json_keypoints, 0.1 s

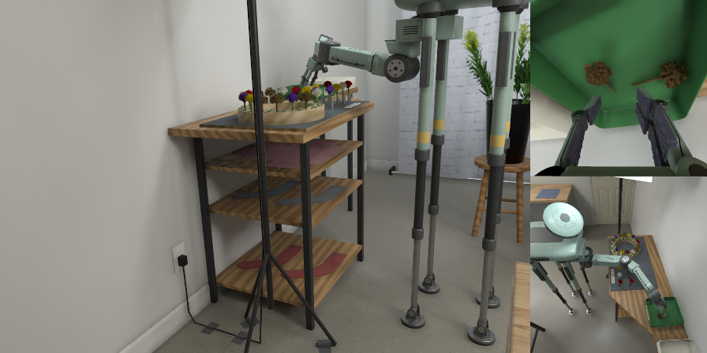R 852 -448 927, 49 -16 -86, 31 95 0, 56. Base. Camera -249 1802 1130, 51 -81 -28, -85 -52 -6
{"arm": {"points": [793.3, -428.5, 1029.8, 840.1, -483.6, 926.8, 863.6, -411.7, 926.8]}, "base": [0.0, 0.0, 0.000]}

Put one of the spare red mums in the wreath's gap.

{"arm": {"points": [784.4, -423.4, 1066.5, 828.3, -478.7, 962.4, 853.4, -407.4, 962.5]}}
